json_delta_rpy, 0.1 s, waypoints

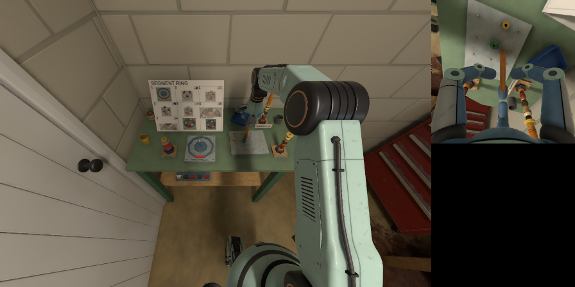R 605 137 150, 0 0 -100, 100 2 0, 28, tips 0 -22 132, 19 11 132, -19 11 132. Base. Camera 43 223 713, 57 10 -82, 18 -98 0

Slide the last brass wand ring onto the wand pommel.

{"arm": {"position": {"x": 0.1, "y": -0.2, "z": -41.4}, "rotation": {"roll": 0.2, "pitch": -0.4, "yaw": 0.0}, "thumb": {"thumb_x": 0.0, "thumb_y": -0.7, "thumb_z": -0.1}, "index": {"index_x": 0.8, "index_y": 0.3, "index_z": 0.0}, "middle": {"middle_x": -0.6, "middle_y": 0.6, "middle_z": 0.0}}, "base": {"forward": -0.4, "left": -0.1, "turn_left": 0.0}}
